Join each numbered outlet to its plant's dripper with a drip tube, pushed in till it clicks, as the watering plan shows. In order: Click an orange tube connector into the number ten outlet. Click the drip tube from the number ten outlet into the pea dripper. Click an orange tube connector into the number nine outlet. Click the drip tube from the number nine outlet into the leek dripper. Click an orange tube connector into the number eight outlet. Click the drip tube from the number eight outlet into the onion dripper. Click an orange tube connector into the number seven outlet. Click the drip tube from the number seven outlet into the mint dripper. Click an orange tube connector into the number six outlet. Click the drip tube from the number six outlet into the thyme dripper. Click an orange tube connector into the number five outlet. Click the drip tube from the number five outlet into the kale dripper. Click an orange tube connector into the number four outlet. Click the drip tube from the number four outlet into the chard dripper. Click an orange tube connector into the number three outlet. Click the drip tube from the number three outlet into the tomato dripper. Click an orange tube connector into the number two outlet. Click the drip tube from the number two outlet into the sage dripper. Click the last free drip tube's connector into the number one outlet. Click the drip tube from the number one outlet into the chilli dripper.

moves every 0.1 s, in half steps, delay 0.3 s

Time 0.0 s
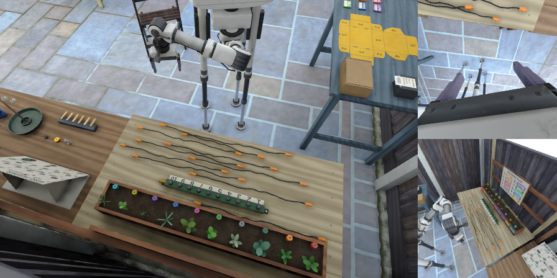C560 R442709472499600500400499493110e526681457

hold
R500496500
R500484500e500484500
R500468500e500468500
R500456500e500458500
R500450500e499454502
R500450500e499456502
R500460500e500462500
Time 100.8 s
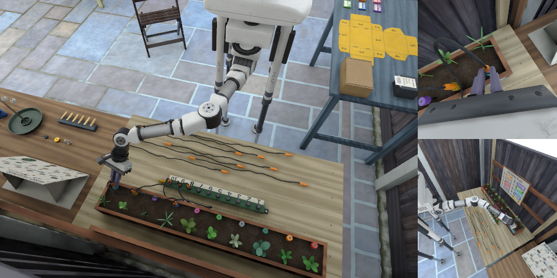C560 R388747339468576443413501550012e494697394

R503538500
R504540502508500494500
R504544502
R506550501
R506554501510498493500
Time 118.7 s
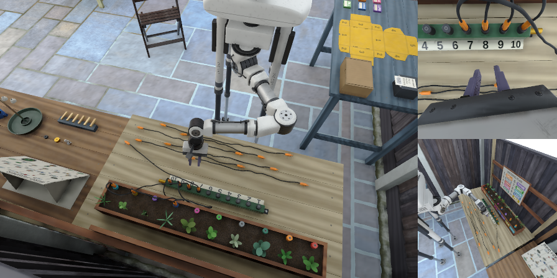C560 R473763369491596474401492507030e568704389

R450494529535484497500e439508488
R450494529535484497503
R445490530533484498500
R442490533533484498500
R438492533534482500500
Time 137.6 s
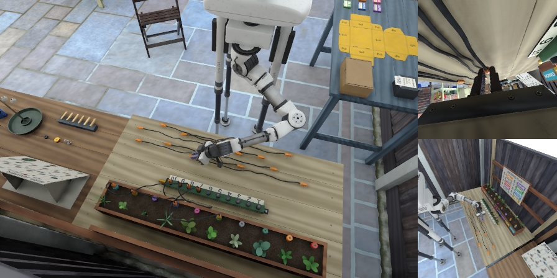C560 R470776386433572519463489408012e592733411

R517474483473520487500
R522480476472522486500e495444484
R523484473474522485500e494448485
R523486471473522483500e493456488
R525486469471522484500e497460492
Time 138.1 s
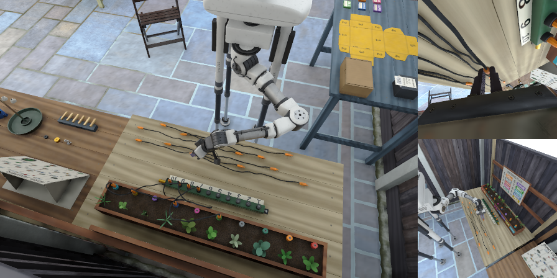C560 R473767384447584512443475422012e590719404

R525486469472524486500e498454494
R525486469472524486500e500460497
R525486469471522484500e498462497
R525486469471522484500e503464500
R525488469472522486500e498466501
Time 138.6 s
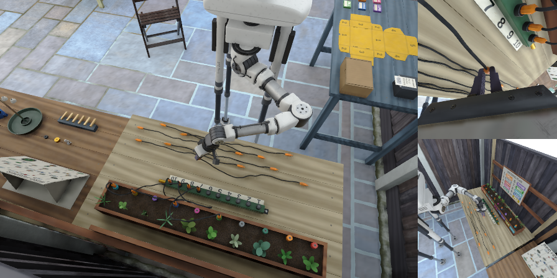C560 R479763376461592498424467444012e589706401

R525488467472522486500
R525490467474522485500
R525490467474522485500
R525490467471522484500
R525490467471522484500
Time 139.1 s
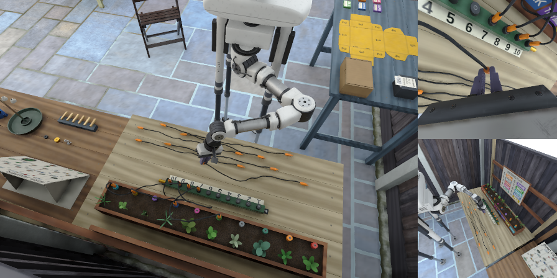C560 R486759368472594481410467471012e589697401

R524492465472522486500
R520494463472522486500e509476508
R516498461472522486500e501480504
R507506455475520486500e492490496
R499516448476520488500e488500491
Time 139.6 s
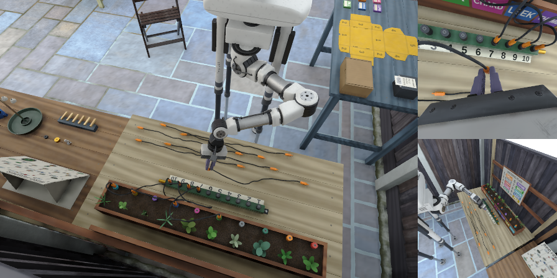C560 R493756359480590462403477498012e591691403

R492522442476518488500
R486526441479518488500
R486522451483514490500
R490518463485510493500
R493510480
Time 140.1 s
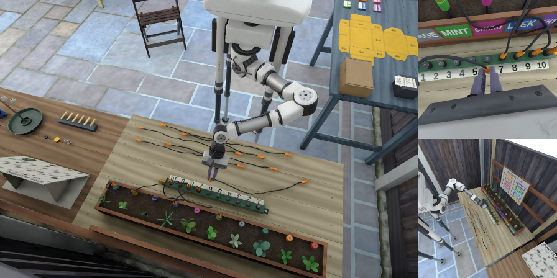C560 R494759345482581445403492521012e589689401

R498502494497502500500
R500500500
hold
hold
hold
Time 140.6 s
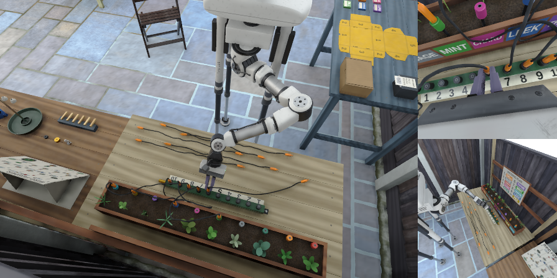C560 R492763337481576438404500530012e585692398

hold
R500502500
R500506500
R500508500499500498500e492498496
R499508498
R499508498
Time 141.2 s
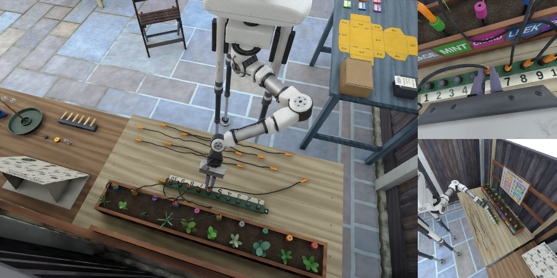C560 R492763337481576438404500530012e585693399

R500512500
R500512500
R500510500
R501510502
R501514502502500499500
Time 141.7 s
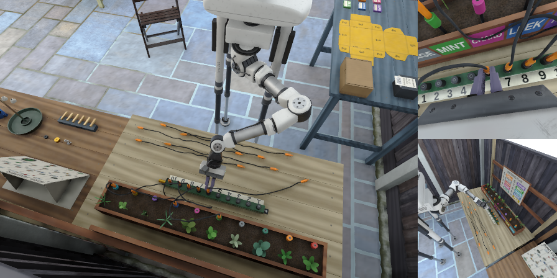C560 R492766337481576438404501530012e585694398

R501518502
R501520502504500499500
R501522502506500498500
R502526503
R502530503
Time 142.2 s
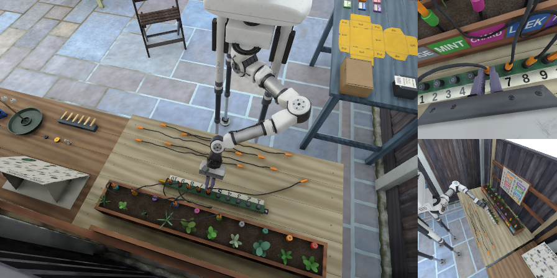C560 R491767337481576437405501530011e585695398

R502534503508498497500
R502538503510498497500
R502542503e491506494
R502544503510500497500
R499504498500500500500
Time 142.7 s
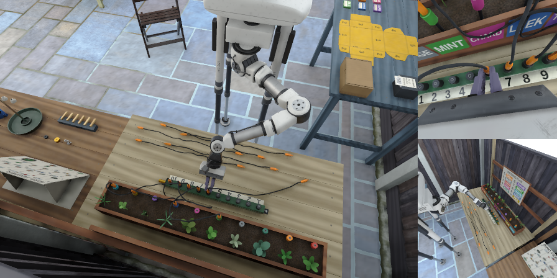C560 R491768337481575437404501529011e585697398

hold
hold
hold
hold
hold
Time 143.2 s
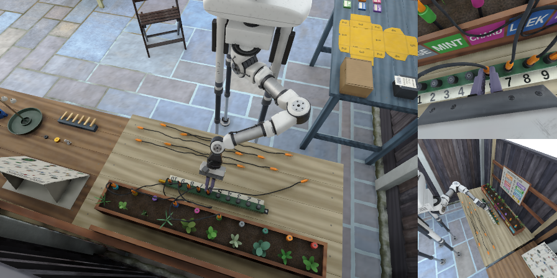C560 R491769337481575437404501529011e585697398

R499500498
R499496498
hold
hold
R500500500
hold
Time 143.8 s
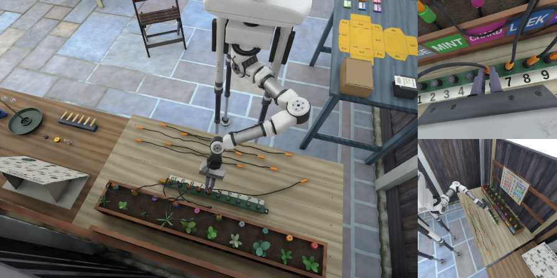C560 R491769337481576438404501529011e584697398

hold
R500500500500500500500
R500500500500500500515
hold
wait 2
R503498508
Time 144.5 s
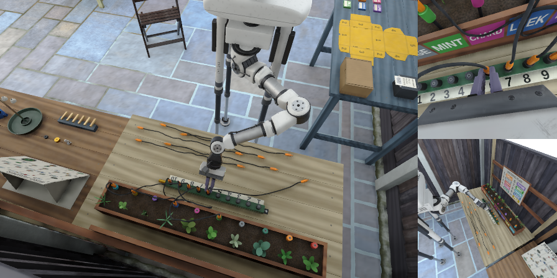C560 R491769337481576437404501529011e585697398

R508496528
R515490551502502499500
R522482573505504494500e528466522
R535476578512508486500e526444525
R553478563519512481500e528428534
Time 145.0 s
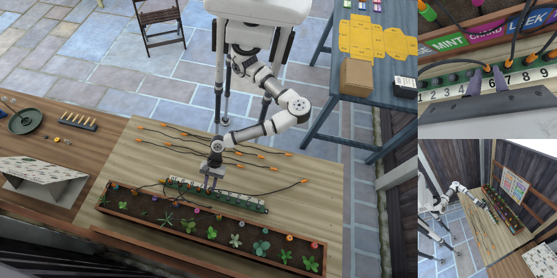C560 R492769340481576437404501529026e586697399

R571482540523514478505
R585486517524516475500
R590488501524516475508e529452543
R592488494524516475500e531480539
R594488493525516474510e526488533
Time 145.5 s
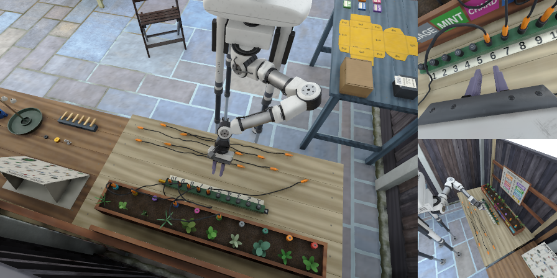C560 R504763356487585449408509538026e594682407

R594490493525516474500e527508527
R594492493524516475500e524510522
R594494493524516475500
R596494492524516475504
R597496493524516475500
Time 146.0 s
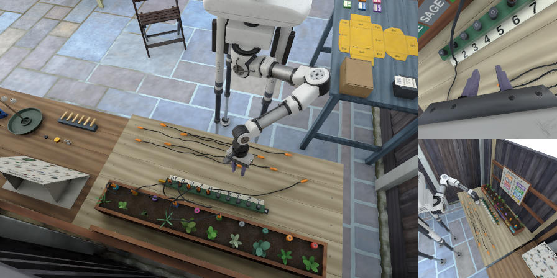C560 R529760356502596470418519555036e602676417

R597500493523516473500
R594500493523516473500e504514499
R593502491524516475500e501514494
R596506492524516475500
R596504492523518473503
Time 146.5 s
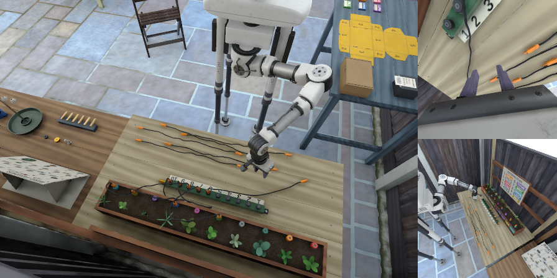C560 R555759354521597491432522570040e604675420

R594506493523518473500
R596508492524516475500e489498488
R596510492522516476500e487498485
R592510490522516476503
R586514492523516473500
